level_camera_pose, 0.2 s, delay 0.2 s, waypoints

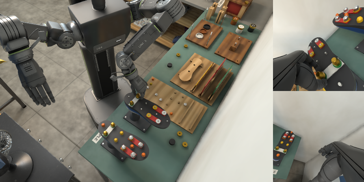R -285 539 361, 0 100 0, 52 0 -85, 81, tips 13 -10 103, 18 89 104, 3 90 105, -11 90 102, -24 88 86. L 20 816 517, -1 100 1, -78 -1 63, 12, tips 13 -23 104, 13 -57 105, 6 -37 58, -8 -34 52, -19 -33 45. Base. Camera 1015, 1 83 55, 100 -2 0
R429635340500600500552500415081t500500500i500500500m500500500r500500500l500500500 L505704379499600501422499563012t500500500i500500500m500500500r500500500l500500500 B500500500

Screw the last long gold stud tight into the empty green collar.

L505704379501600500401501510000t500491498i501507499m500500503r500500503l501501504
